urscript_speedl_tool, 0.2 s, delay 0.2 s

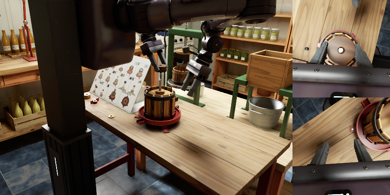R 169 350 941, -42 90 -11, -25 0 97, 55. L 68 291 1087, 41 86 -32, -61 0 -79, 56. Base. Camera 564, 0 38 93, 100 -1 0

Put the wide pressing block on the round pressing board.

speedl(in_tool([0.000, 0.000, 0.000, 0.00, 0.00, 0.00]), a=5) # right
rq_move(127) # right
speedl(in_tool([-0.086, -0.005, 0.143, 0.00, 0.00, 0.00]), a=5) # left
rq_move(146) # left
set_base([0.000, 0.000, 0.00])
